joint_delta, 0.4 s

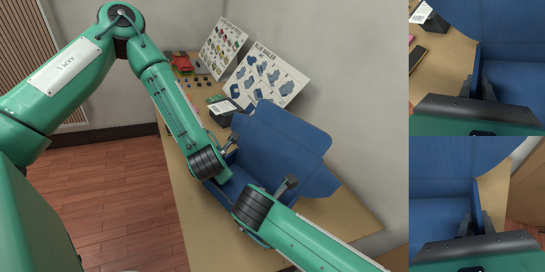R joints 95 32 -105 123 -131 94 -91, 565 -138 54, 61 -23 -76, -2 -96 28, 26. L joints 115 19 -125 121 60 -76 101, 568 94 56, 61 20 -76, -3 -96 -27, 24. Torso joints 530. Base. Camera 214 -143 573, 54 50 -68, 74 -67 8

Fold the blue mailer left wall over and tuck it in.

R501493499497502506499497 L500494499495507494497496 B496572449
